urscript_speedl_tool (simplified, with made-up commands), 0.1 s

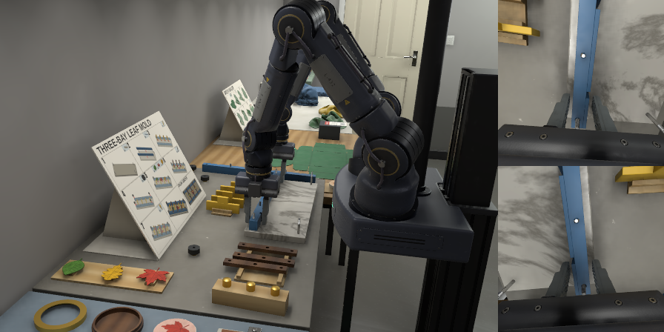R 106 532 1507, 0 100 -1, -98 0 22, 34. L 37 531 1175, 0 100 -1, 98 0 -21, 34. Base. Camera 570, 1 31 95, 100 -3 0

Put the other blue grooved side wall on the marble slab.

right: speedl(in_tool([0.000, 0.000, 0.000, 0.00, 0.00, 0.00]), a=5)
right: rq_move(177)
left: speedl(in_tool([0.000, 0.000, 0.000, 0.00, 0.00, 0.00]), a=5)
left: rq_move(177)
set_base([0.000, 0.000, 0.00])
